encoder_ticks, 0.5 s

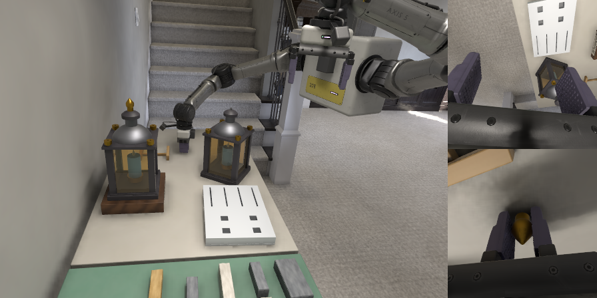R joints 65 42 -89 78 75 -71 63, 569 -293 18, -1 0 -100, -42 -91 0, 23. L joints 120 59 -97 92 107 -109 86, 498 383 483, 0 0 -100, 77 -64 0, 94. Torso joints 396. Base. Camera 950 861 603, -41 -81 -43, -90 42 7
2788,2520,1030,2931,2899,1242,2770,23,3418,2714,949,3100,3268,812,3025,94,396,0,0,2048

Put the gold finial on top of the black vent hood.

2841,2548,1027,2994,2925,1196,2795,15,3418,2714,949,3100,3268,812,3025,94,397,0,0,2048
